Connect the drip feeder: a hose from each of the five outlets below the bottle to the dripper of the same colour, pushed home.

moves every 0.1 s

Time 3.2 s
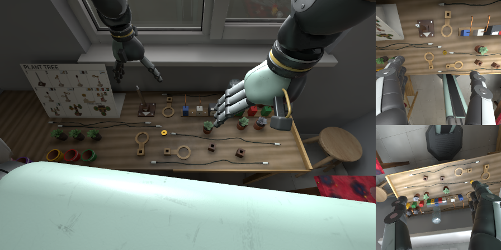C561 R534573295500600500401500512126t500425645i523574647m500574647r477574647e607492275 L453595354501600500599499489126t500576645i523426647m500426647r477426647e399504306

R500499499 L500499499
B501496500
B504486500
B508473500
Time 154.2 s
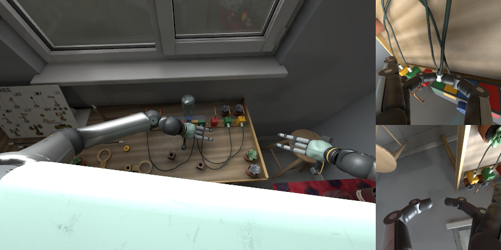C561 R623654315495576565401486508021t500480629i523602629m500519630r477603629e642548212 L509682337553581524417545533006t500514630i523414642m500491632r477425647e400609292

L482507497498482497500i500499499r500498499
L483507499499482496500t500489493i500498499
L483509502499482497500t500488493m500518488r500497499
L484511507499484497500i500501500
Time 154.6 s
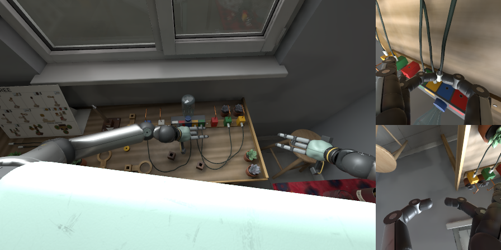C561 R623654315495576565401486508021t500480629i523602629m500519630r477603629e642548212 L501686338548580537413549505006t500515630i523412641m500491632r477424646e395612284

L489511513500489498500t500489493i500501500m500517489
L493510516500494499500
L497506511i500503502
Li500505503
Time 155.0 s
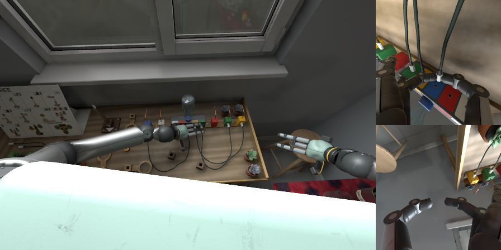C561 R623654315495576565401486508021t500480629i523602629m500519630r477603629e642548212 L497690343545579542414551495006t500515630i523414641m500491632r477423645e396613283

L499499499
Li500502501
hold
L499498502501501500500
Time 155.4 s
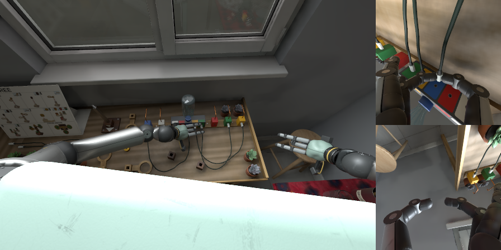C561 R623654315495576565401486508021t500480629i523602629m500519630r477603629e642548212 L497690343545579542414551495006t500515630i523418644m500491632r477423645e395613283

L500497504502501500500
L500496505502502500500
L500496506502502500500
L499497507
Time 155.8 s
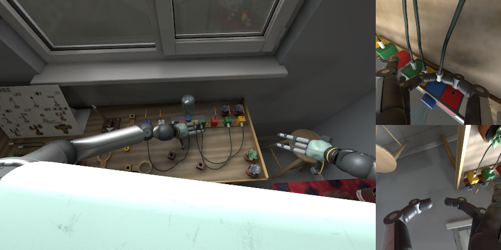C561 R623654315495576565401486508021t500480629i523602629m500519630r477603629e642548212 L498689345546578543414551499006t500515630i523417644m500491632r477423645e395613284

L499499506
L499499505
L499498504
L499498503
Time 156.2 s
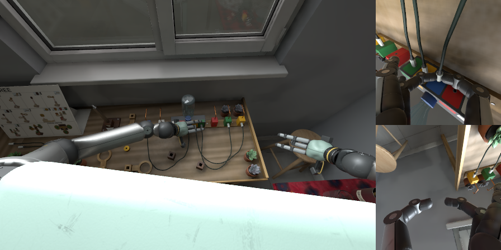C561 R623654315495576565401486508021t500480629i523602629m500519630r477603629e642548212 L498689348546578543414551499006t500515630i523417644m500491632r477423645e396612285

L498498503
L498498503t500487492i500501500m500520486
Lt500485490m500523483
Lt500484489m500525481
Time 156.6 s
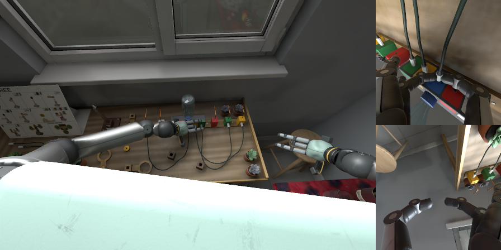C561 R623654315495576565401486508021t500480629i523602629m500519630r477603629e642548212 L497689349546578543414551499006t500514630i523419644m500491632r477423645e396612285

Lt500482487i500502501m500527478
Lt500479485i500503501m500531473
L498498504
L498498505
L498498506i500501500
L498498508
